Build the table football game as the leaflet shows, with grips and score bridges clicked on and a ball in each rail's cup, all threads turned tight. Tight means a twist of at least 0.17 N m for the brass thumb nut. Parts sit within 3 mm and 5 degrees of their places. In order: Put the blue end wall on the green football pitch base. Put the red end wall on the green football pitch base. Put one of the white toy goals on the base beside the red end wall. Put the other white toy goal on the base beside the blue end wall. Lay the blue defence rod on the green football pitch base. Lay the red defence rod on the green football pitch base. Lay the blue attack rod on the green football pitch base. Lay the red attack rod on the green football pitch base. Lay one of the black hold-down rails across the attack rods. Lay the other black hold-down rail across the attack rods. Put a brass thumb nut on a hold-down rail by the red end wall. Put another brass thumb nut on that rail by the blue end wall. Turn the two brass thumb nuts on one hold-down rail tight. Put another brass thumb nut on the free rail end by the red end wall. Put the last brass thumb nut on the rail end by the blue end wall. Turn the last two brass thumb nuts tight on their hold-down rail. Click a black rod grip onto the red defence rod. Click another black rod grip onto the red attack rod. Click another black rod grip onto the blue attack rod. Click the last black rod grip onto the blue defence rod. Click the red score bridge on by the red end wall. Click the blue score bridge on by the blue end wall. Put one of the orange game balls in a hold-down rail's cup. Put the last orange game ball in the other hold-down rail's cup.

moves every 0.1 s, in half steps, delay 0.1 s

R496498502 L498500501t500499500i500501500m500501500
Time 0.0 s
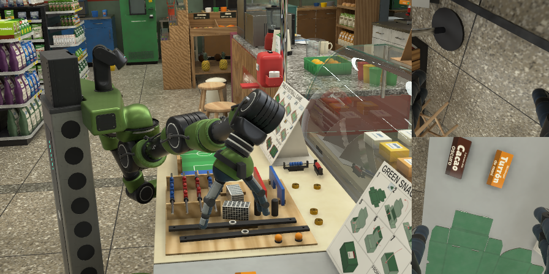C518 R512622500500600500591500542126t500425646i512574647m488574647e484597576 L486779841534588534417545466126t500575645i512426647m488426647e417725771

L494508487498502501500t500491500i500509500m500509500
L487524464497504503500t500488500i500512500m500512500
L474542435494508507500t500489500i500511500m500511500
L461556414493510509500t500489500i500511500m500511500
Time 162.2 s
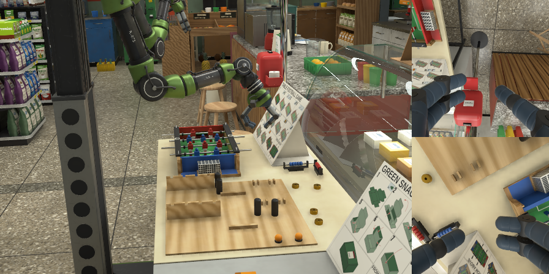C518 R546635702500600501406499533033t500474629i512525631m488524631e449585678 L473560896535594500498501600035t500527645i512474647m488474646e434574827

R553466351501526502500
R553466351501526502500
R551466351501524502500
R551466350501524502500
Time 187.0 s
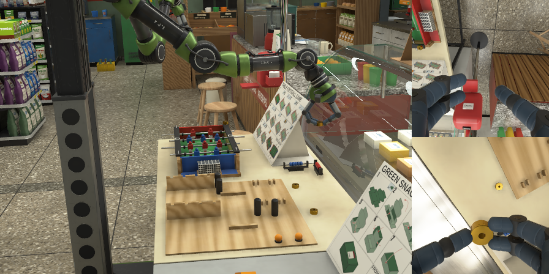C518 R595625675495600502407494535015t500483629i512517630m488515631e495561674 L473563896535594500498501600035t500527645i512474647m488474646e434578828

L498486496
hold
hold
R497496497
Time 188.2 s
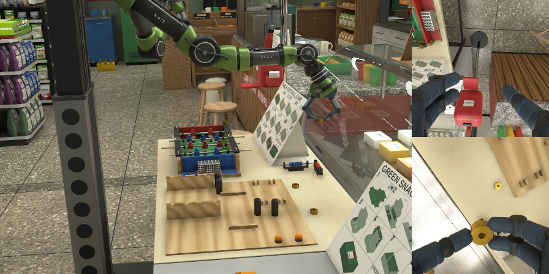C518 R595622675495600502407494535015t500483629i512517630m488515631e496557674 L473560896535594500498501600063t500541649i512461650m488460651e434574827

Li500479496m500479496
hold
hold
hold
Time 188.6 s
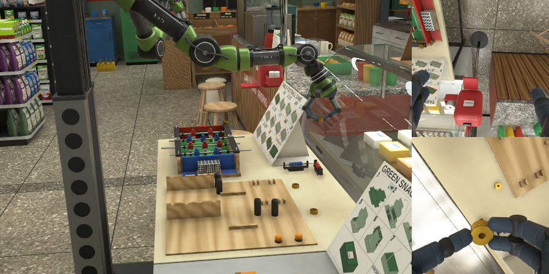C518 R595622675495600502407494535015t500483629i512517630m488515631e496557674 L473560896535594500498501600126t500574646i512428647m488427647e434574827

hold
R483504507500510500500 L503510488496492491500t500492500i500508500m500509500
R466514517501524502500 L510524478492482482500t500488500i500512500m500512500
R447526529501542502500 L519538468486470467500t500489500i500511500m500510500
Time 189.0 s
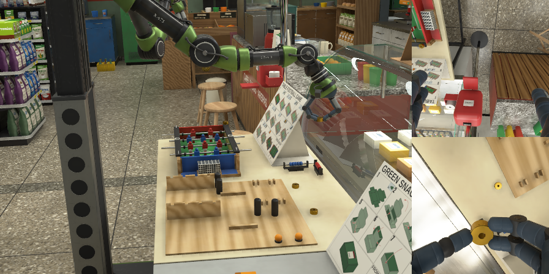C518 R595622675495600502407494536015t500483629i512517630m488515631e495557674 L474561896536593500497501600126t500573646i512429647m488428647e434574827

R437530536501558502500 L525546461481458456500t500489499i500511499m500510499
R429538544502574504500 L529554455474448446500t500489500i500511500m500510500
R427544549503584503500 L533558451472442440500t500489500i500511500m500510500
R430548550503590503500 L535558450469438437500t500488500i500512499m500511500
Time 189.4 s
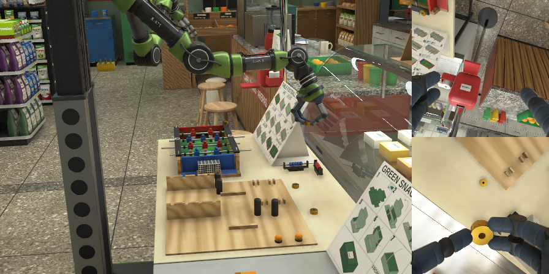C518 R585628682495600505424493564015t500483629i512517630m488515631e489564678 L479569890557582501476516596096t500557645i512445647m488443647e429581815

R433548551503592503500 L535558450466438436500t500488496i500512495m500511498
R434550550503592501500 L535558450462438438500t500488491i500512490m500511494
R437550551503592501500 L532558449460438439500t500487485i500513486m500512488
R438548553503592501500 L532556449459438441500t500488488i500511489m500512486
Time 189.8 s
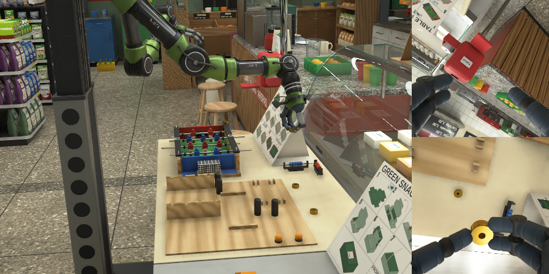C518 R573637691498599510470490595015t500483629i512517630m488515631e485566683 L486579882582556515454547575065t500542642i512460642m488457645e421588794

R441544554503592501500 L532556447458438442500t500489493i500510494m500511490
R440544552503592501500 L533554446456438443500t500491497i500508498m500510495
R440544552502592499500 L531554445454438444500t500498498i500502499m500502498
R439542555501592502500 L531554445454438444500t500494497i500505498m500505498
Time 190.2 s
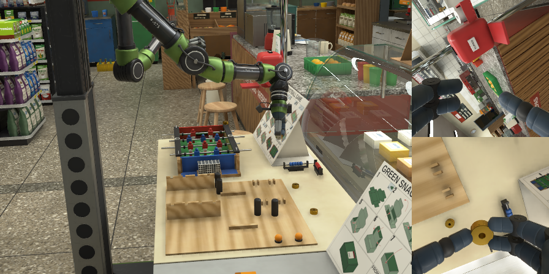C518 R562646701504599511526488596015t500483629i512517630m488515631e484566687 L493589873588531537455580540037t500528630i512474631m488472631e413589775

R439540555501590502500 L531554445453438446500t500498499i500502499m500501499
R437534556501590502500 L531554445449438448500t500494499i500504499m500504499
R434532555501592502500 L529552446447438449500t500501502i500500501m500502501
R432528553501592502500 L529554446446438451500t500498500i500502500m500502500
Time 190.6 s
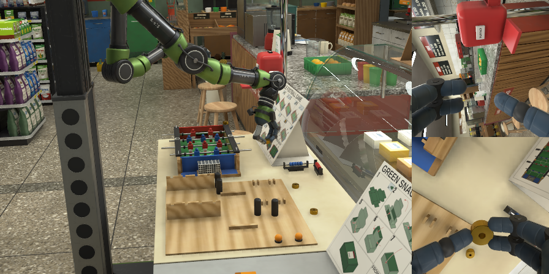C518 R551653711509599507573488567015t500483629i512517630m488515631e483566691 L499598864576517563478597500030t500523628i512477630m488475630e404587766

R429522552499592503500 L529552446444438452500t500502501i500499501m500500501
R425516548500588504500 L528554444443438455500
R423508544502582506500 L526552445442438456500
R426502536504572505500 L526552445441440458500
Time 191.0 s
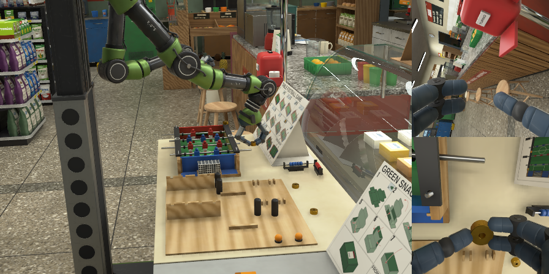C518 R539658720510599500598490517015t500483629i512517630m488515631e475571691 L504608855553522582514593466029t500524629i512477631m488476630e400587769

R434500529504562505500 L525552446439440459500
R445502519503548503500 L524554444438438462500
R459506511502534504500 L524554444437438464500
R476506504501520502500 L522556445436438467500
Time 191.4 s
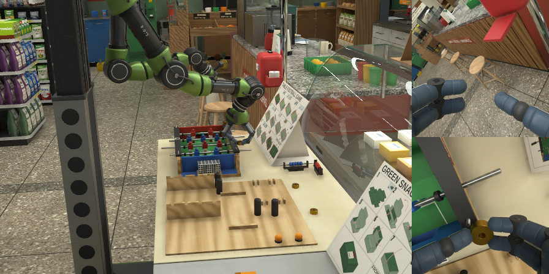C518 R527659726507600498597493477015t500483629i512517630m488515631e464578688 L509619846529543586552568449030t500524629i512477631m488476631e404588774

L520556446435438469500
R496500500503502501500 L520558446435436469500
R497498499 L517558445433436472500
Rt500505498m500494497 L515562443432436475500
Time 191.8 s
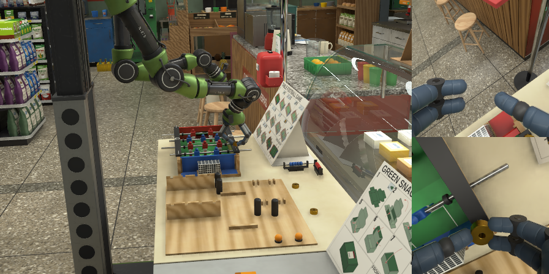C518 R524660727506600498595494469015t500483629i512517630m488515631e462580687 L513630836509570571583535455030t500524629i512477631m488476631e411589778

L513564444432438479500
L509566446433440481500
L508566449436442484500
Rt500504498i500495498m500495497 L504564455442448488500
